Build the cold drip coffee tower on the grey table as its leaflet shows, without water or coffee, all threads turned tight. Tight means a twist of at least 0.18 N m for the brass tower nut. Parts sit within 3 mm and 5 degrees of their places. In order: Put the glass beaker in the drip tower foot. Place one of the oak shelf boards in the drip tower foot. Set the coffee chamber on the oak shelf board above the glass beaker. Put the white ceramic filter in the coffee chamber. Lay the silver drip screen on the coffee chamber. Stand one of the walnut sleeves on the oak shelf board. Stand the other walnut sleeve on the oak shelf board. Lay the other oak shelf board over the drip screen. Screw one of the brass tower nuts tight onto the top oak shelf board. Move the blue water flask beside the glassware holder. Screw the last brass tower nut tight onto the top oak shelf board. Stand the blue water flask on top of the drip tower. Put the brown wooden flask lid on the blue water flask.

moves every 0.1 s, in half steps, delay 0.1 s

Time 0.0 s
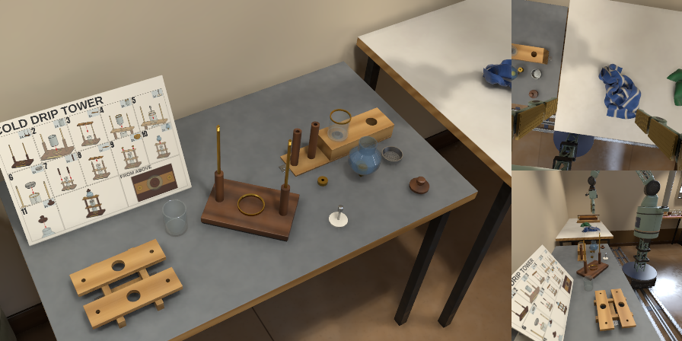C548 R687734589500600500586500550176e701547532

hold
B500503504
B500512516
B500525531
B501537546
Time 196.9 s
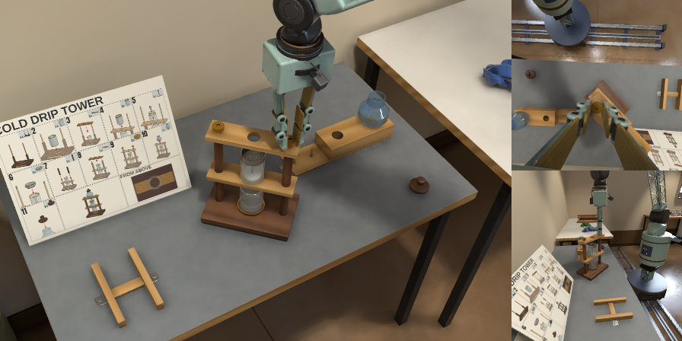C548 R524744499500600500409500459026e606594445

R500500500500500500492
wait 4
R500502500
hold
hold
R500502500500534500500
R500502500500568500500
R500502500500582500500
R500502500500582500500
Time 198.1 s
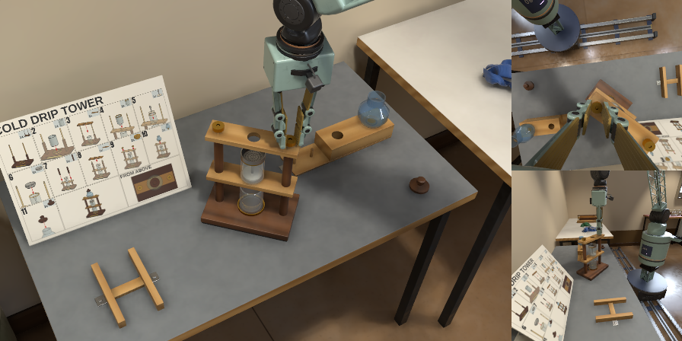C548 R524744499500600500402500483026e606594445

R500502500500582500500
R497502499500582500500
R497502499500580500500
R497502499500580500500
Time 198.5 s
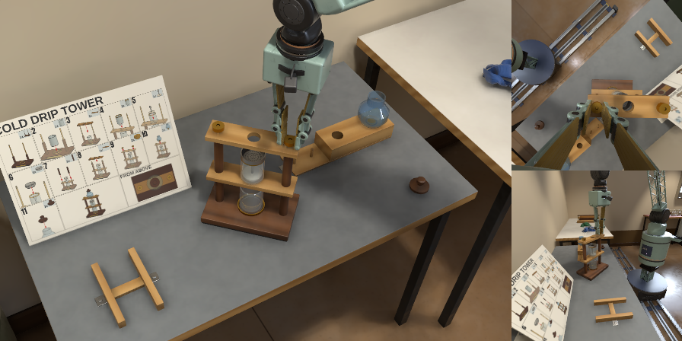C548 R525744499500600500410500543026e606594445

R498502501498582501500
R498502501499582503500
R498502501501582502500
R497502499500582500500
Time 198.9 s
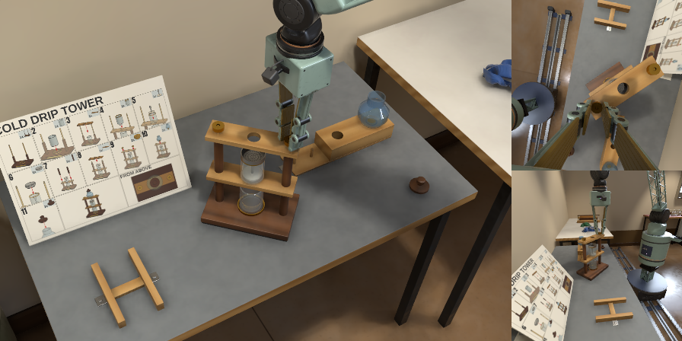C548 R525744499500600500451500587026e607594445

R497502499500582500500
R497502502501580502500
R497502502501580502500
R497502502500582500500
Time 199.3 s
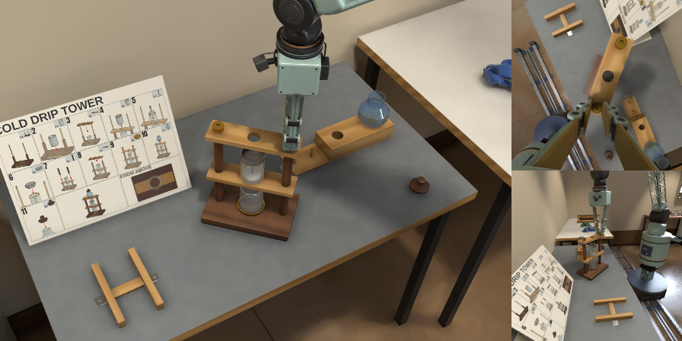C548 R525744499500600500511500599026e606594445

R497502502500582500500
R497502502501582502500
R497502502501580502500
R497502502501580502500
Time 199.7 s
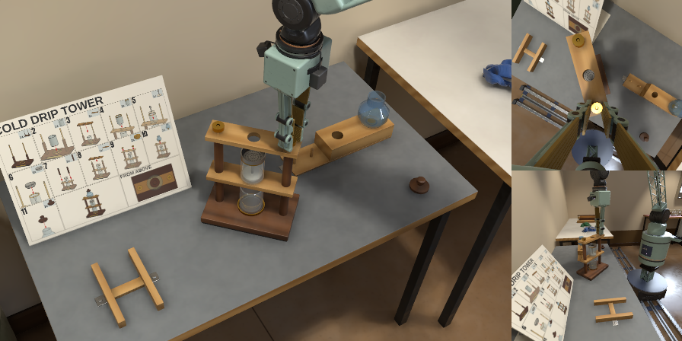C548 R525744499500600500567500575026e606594445

R497502502500582500500
R497502502501582502500
R499502503501582502500
R499502503501582502500
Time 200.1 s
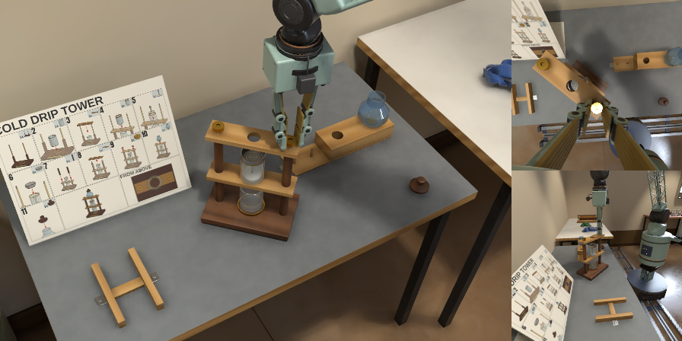C548 R524744499500600500597500523026e606594445

R499502503500582500500
R499502503500580500500
R499502503500582500500
R499502503500582500500
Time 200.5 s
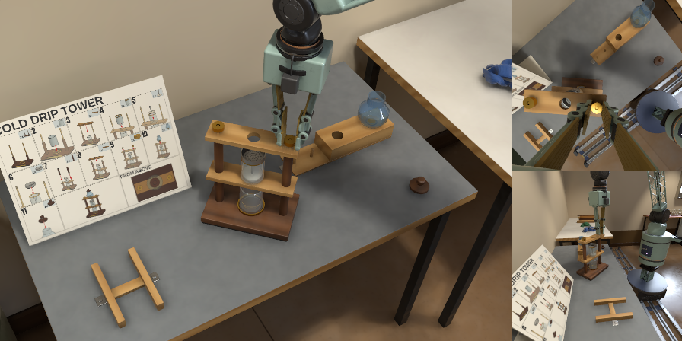C548 R524744499500600500593500462026e606594445

R499502503500582500500
R499502503500580500500
R499502503500582500500
R499502503500582500500
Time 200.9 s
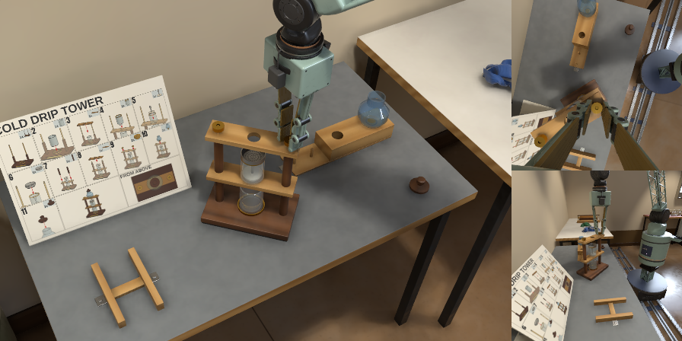C548 R524744499500600500554500416026e606594445

R499502503500564500500
R498502501500532500500
hold
hold
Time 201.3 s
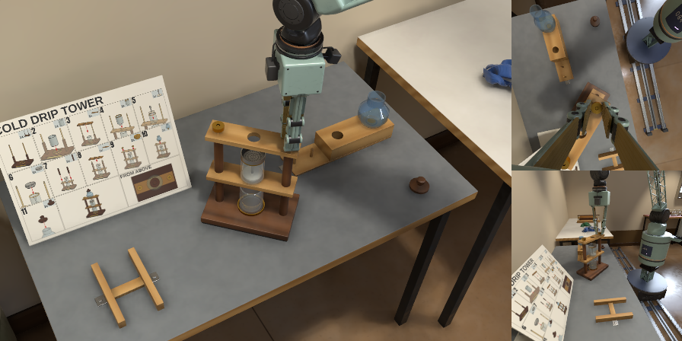C548 R524744499500600500513500401027e606594446

R501502502501534502500
R499502503501568502500
R500502500500558500500
R498500501
